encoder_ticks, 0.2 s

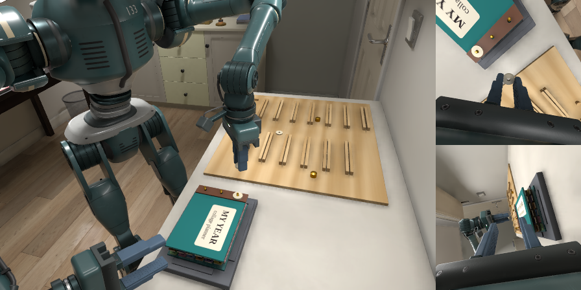R joints 81 41 -123 51 20 78 -37, 557 -209 105, 7 99 -14, 5 -14 -99, 40. L joints 103 21 -117 91 -77 68 129, 475 75 92, 0 0 -100, -90 45 0, 19. Torso joints 423. Base. Camera 863 -327 521, -63 54 -56, 68 73 -6
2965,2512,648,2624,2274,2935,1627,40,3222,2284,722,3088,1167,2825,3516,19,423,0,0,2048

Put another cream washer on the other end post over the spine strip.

2965,2512,648,2624,2274,2935,1626,40,3217,2189,733,3071,1177,2813,3585,0,423,0,0,2048
